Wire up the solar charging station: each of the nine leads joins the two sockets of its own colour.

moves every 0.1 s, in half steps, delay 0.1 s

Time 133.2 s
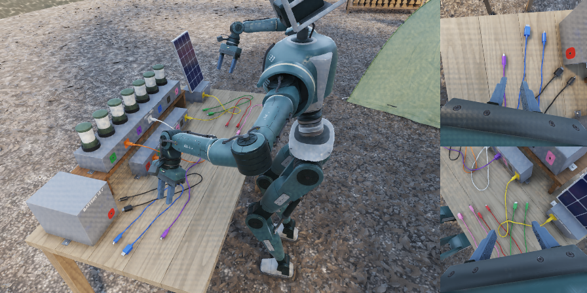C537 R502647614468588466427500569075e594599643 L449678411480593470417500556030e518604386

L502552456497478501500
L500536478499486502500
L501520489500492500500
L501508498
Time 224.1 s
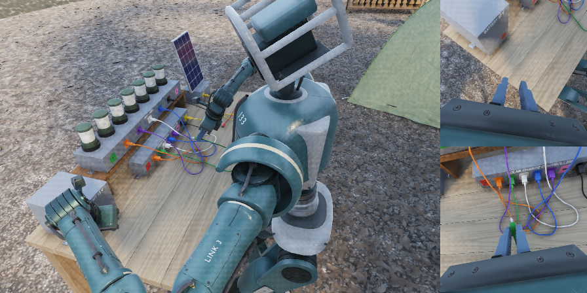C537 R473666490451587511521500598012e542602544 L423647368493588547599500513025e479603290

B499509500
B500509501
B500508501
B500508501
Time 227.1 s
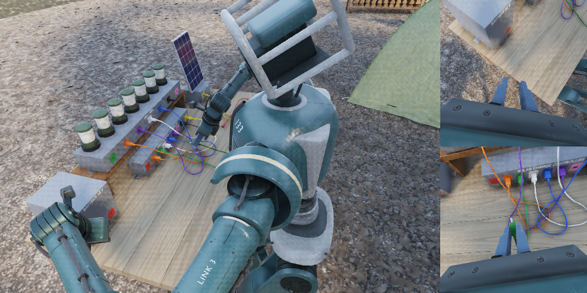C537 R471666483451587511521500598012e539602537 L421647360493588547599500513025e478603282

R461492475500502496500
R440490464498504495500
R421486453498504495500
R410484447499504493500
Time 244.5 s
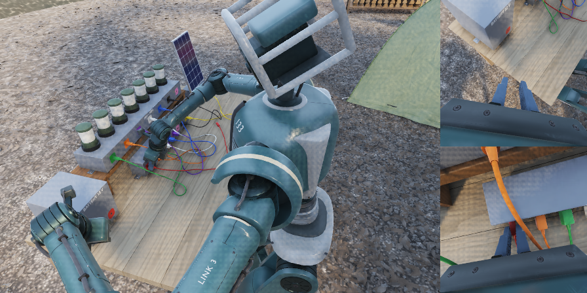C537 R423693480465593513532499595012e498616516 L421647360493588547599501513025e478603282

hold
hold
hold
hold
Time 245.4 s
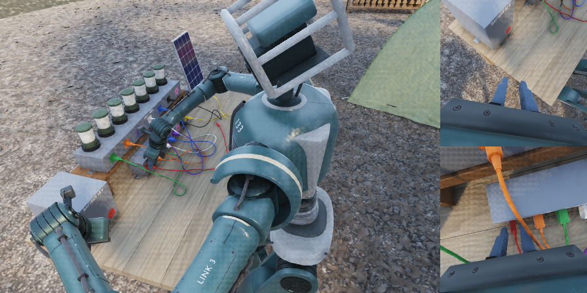C537 R424687480465593513532498595025e499613518 L421647360493588547599500513025e478603282

R516416495e511458514
R517412498e514456516
R520416501500502500500e517456515 Le501502498
R528432516500506500500
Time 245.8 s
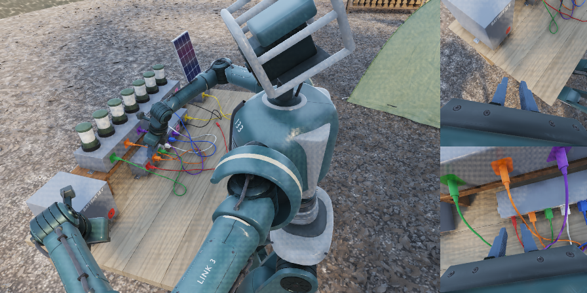C537 R427669479464592513532499595029e502604522 L421647360493588547599500513025e478603282

R537452537499512502500
R553482563501520503500
R563502584503526504500
R570516596501528503500
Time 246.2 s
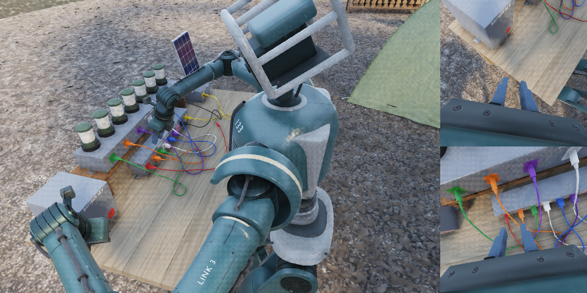C537 R436661488464592517542499591029e514602529 L421647360493588547599500513025e478603282

R571520602501528503500e596502540
R573522603503530504500
R571520602503530504500
R573522603503530504500
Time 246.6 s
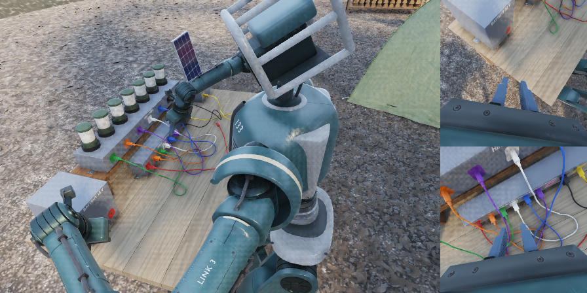C537 R451665509466591526560500580029e534603536 L421647360493588547599500513025e478603282

R573522603503530504500
R574522601503530504500
R574520601503530504500
R573520603505530503500
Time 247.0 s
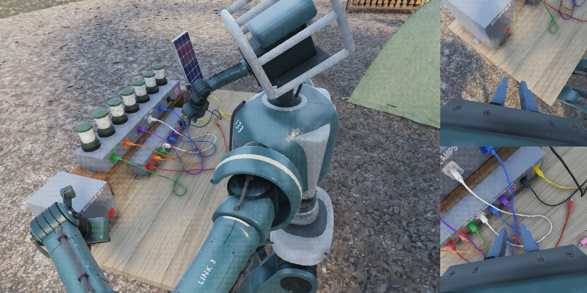C537 R467669531470589534575500566029e554604537 L421647360493588547599500513025e478603282

R573520603505530503500
R572524600504530502500
R569528594504530502500
R558538579504526502500
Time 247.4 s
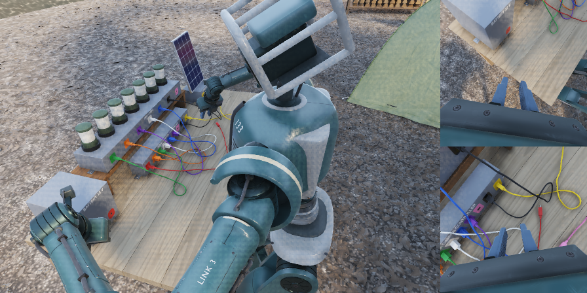C537 R482674552477588542588500548029e567604535 L421647360493588547599500513025e478603282

R546550560502524501500
R529554540502518501500
R518550523500514500500
R510536512500508500500
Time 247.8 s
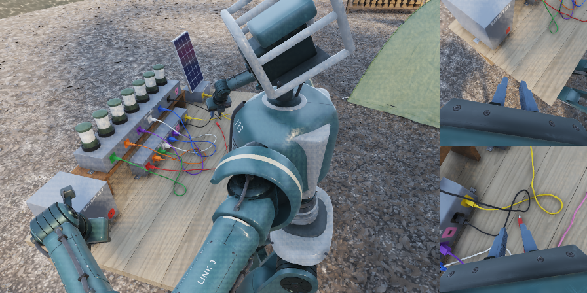C537 R491684563483587547594500534029e568605535 L421647360493588547599500514025e478603282

R504520505500506500500
R502508501
hold
hold
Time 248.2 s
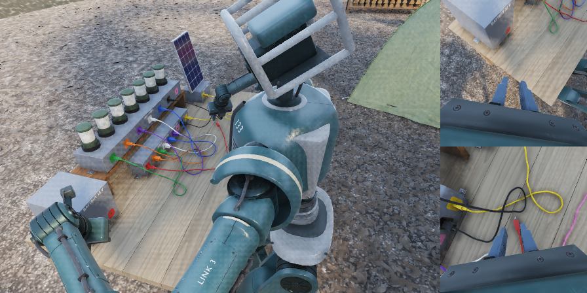C537 R492688564485587547595500530029e566605535 L421647360493588547599500513025e478603282

R501508503501498498500
R504518506501496498500
R504534509501496498500
R504544509503496499500
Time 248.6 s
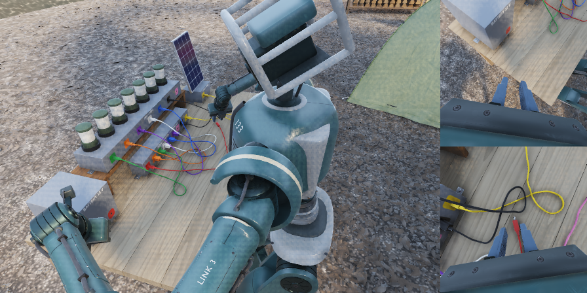C537 R492692565485587547595499532029e565606536 L421647360493588547599500513025e478603282

R504546506
R503540504500498500500
R499526502
R500514500e487500504
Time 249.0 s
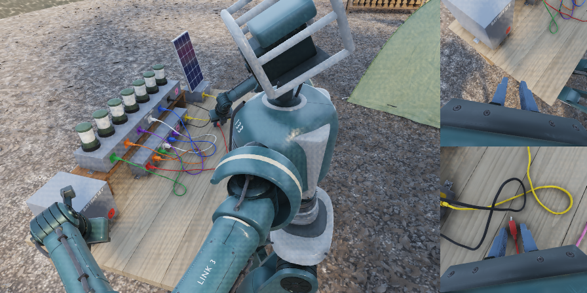C537 R493699566484586548594499534029e562608536 L421647360493588547599501513025e477603282

R500510500500500500471
hold
hold
R500510500
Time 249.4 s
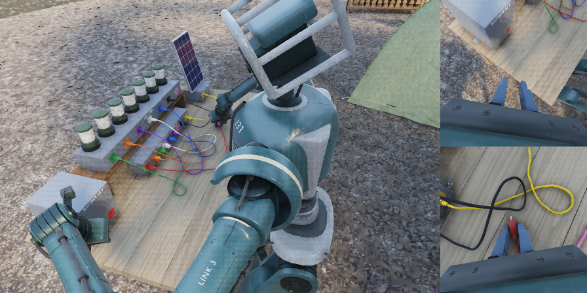C537 R493699566484586548594499534012e561607536 L421647360493588547599501513025e478603282

hold
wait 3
R500504500
R500496500
R498474495498498499500
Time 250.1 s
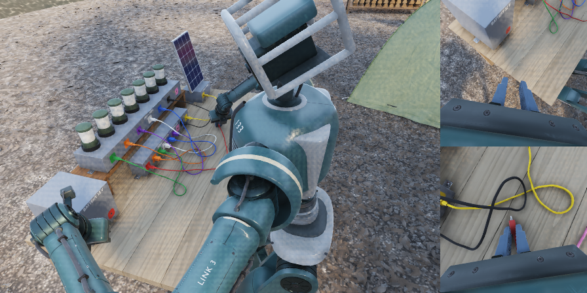C537 R493699566484586548594499534011e562607536 L421647360493588547599500514025e478603282

R497448487500496500500
R498430474499494502500
R493424461499490502500
R487434437500486500500
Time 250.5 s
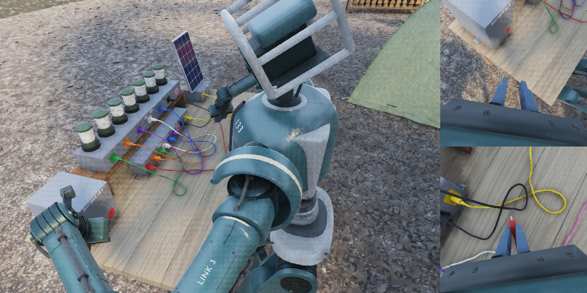C537 R492686561481586547592500538011e569604535 L421647360493588547599500513025e478603282

R479448417500480500500
R474462401500476500500
R472470393498474499500
R471476386498472499500
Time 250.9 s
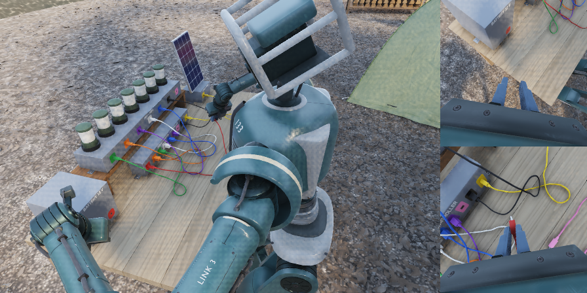C537 R487677542474586543585500552011e570604535 L421647360493588547599500513025e478603282

R469476385500472500500
R469478385500472500500
R466482386500474500500e431506512
R461490388498476499500e410504510
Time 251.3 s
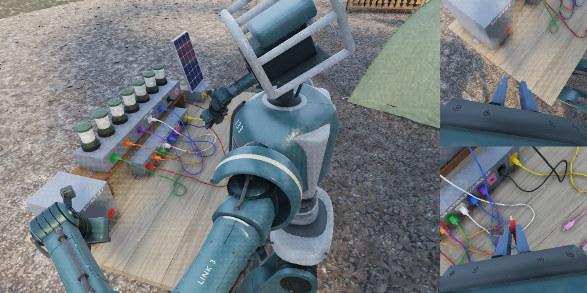C537 R480673518466587537573500568011e559605537 L421646360493588547599501514025e477603282

R456492389500476500500
R456498389500476500500
R454500389500476500500
R452500388498478499500
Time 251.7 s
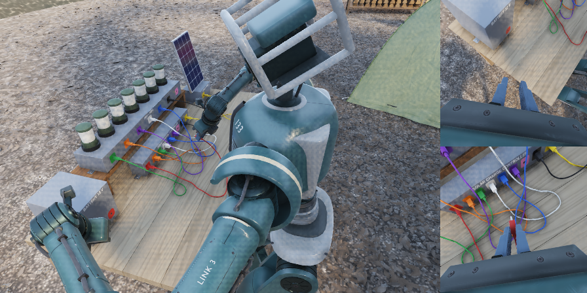C537 R471672494460586531561500580011e536608536 L421647360493588547599501514025e477603282

R451500389498478499500e378510466
R453500390500478500500e380510454
R453500390500478500500e385510443
R452500388500478500500e394514439
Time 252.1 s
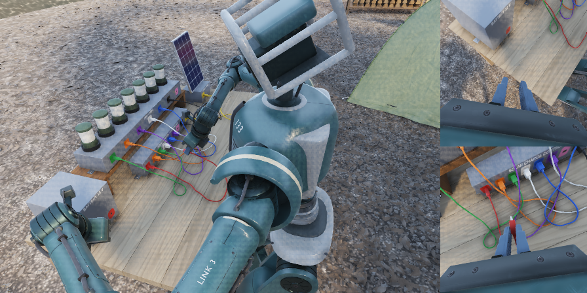C537 R461672471456587524548499588011e511610527 L421647360493588546599501514025e477603282

R451500389500478500500e401510429
R449504393500478500500e414514427
R445506397499482502500e424512425
R438514405499488502500e434516423
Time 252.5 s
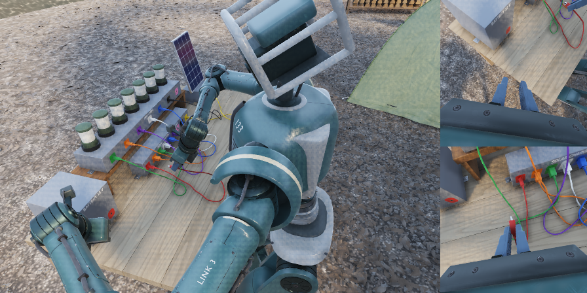C537 R450673449453587518534499594011e492613511 L421647360493588546599500514025e477603282

R430520417499492502500e444518422
R424528429e453518424
R422536442e462520429
R427540458501500503500e471518438
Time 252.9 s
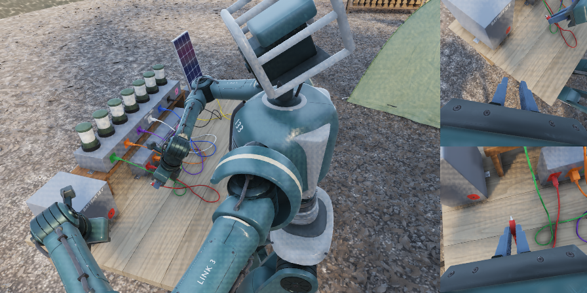C537 R434678434452586516531499595011e482616495 L421647360493588547599501514025e477603282

R438540472e482522452
R449534485e491522469
R458526494e494514477
R470516502
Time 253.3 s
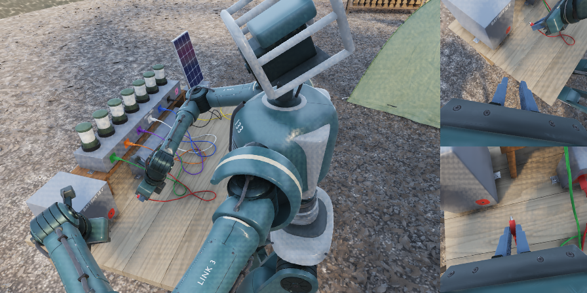C537 R423685429452586517531499595011e479620487 L421646360493588547599501514025e478603282

R480508503
R486502506
R489500503
hold
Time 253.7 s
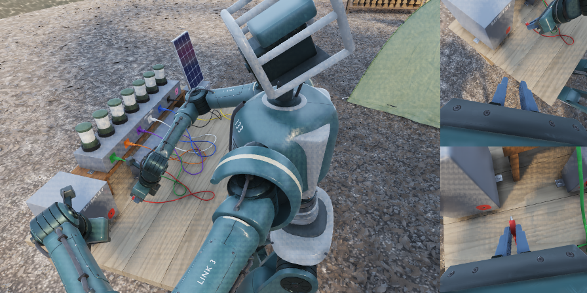C537 R420686430452586517531499595011e479621486 L421647360493588547599500513025e478603282

R497500501
hold
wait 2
R494504490
R488510476
